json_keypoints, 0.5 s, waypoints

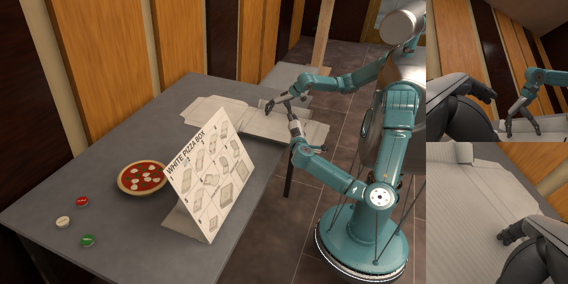R 552 -93 15, 2 0 -100, 98 21 3, 96, tips 16 -10 122, 22 106 124, 4 107 125. L 403 159 124, 12 -84 -53, -57 38 -73, 96, tips 15 12 123, 21 -105 125, 4 -106 126. Base. Camera 206 1326 885, 37 -72 -59, -89 -45 -2
{"right": {"points": [549.5, -94.0, 135.0, 495.8, -105.7, 13.5, 609.1, -81.1, 16.5], "thumb": [15.6, -10.0, 122.0], "index": [21.6, 105.9, 124.2], "middle": [4.0, 107.0, 124.9]}, "left": {"points": [388.9, 259.3, 187.8, 370.2, 181.1, 81.5, 436.4, 136.7, 165.8], "thumb": [14.8, 12.4, 122.9], "index": [21.1, -104.9, 124.5], "middle": [4.2, -106.5, 125.5]}, "base": [0.0, 0.0, 0.000]}

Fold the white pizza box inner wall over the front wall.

{"right": {"points": [551.2, -93.9, 124.6, 494.9, -106.3, 4.5, 608.2, -81.5, 4.8], "thumb": [16.3, -7.2, 122.4], "index": [21.6, 105.9, 124.4], "middle": [4.3, 107.4, 126.4]}, "left": {"points": [339.9, 272.5, 112.1, 331.3, 165.1, 33.6, 389.7, 150.5, 132.7], "thumb": [14.6, 12.2, 122.6], "index": [21.1, -106.5, 123.6], "middle": [4.3, -106.6, 125.5]}, "base": [0.1, 0.1, 0.000]}
